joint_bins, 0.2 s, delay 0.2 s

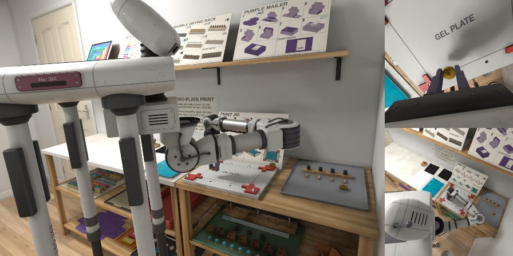R joints 1 93 -87 132 -86 90 -87, 386 323 870, 0 0 -100, 63 -78 0, 29. Torso joints 591. Base. Camera 238 -739 1326, 5 97 -23, 99 -7 -7

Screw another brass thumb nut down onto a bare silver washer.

108 128 128 130 128 128 75 0 128 128 128 128
